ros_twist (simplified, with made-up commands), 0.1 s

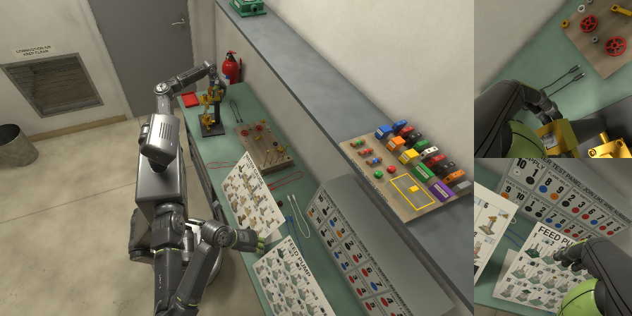R 304 -315 1205, -1 0 -100, 100 1 -1, 96, tips 15 -12 123, 21 106 124, 4 106 125, -13 107 122, -28 104 102. L 320 674 1078, -32 2 -95, -93 -22 31, 36, tips 15 -20 124, 24 -71 125, 7 -73 125, -10 -43 56, -22 -42 51. Base. Camera 192 -593 2114, 13 59 -80, 99 -17 4

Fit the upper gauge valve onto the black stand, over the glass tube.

right_twist: {linear: {x: 0.002, y: 0.004, z: 0.000}, angular: {x: 0.00, y: 0.00, z: 0.00}}
right_gripper: {position: 0.096}
right_thumb: {thumb_x: 0.000, thumb_y: 0.000, thumb_z: 0.000}
right_index: {index_x: 0.000, index_y: 0.000, index_z: 0.000}
right_middle: {middle_x: 0.000, middle_y: 0.000, middle_z: 0.000}
right_ring: {ring_x: 0.000, ring_y: 0.000, ring_z: 0.000}
right_little: {little_x: 0.000, little_y: 0.000, little_z: 0.000}
left_twist: {linear: {x: 0.002, y: 0.004, z: -0.003}, angular: {x: 0.00, y: 0.00, z: 0.00}}
left_gripper: {position: 0.049}
left_thumb: {thumb_x: 0.001, thumb_y: 0.068, thumb_z: -0.008}
left_index: {index_x: 0.003, index_y: -0.057, index_z: 0.001}
left_middle: {middle_x: 0.002, middle_y: -0.058, middle_z: 0.001}
left_ring: {ring_x: 0.001, ring_y: 0.013, ring_z: 0.022}
left_little: {little_x: -0.004, little_y: 0.010, little_z: 0.010}
cmd_vel: {linear: {x: 0.000, y: 0.000}, angular: {z: 0.00}}
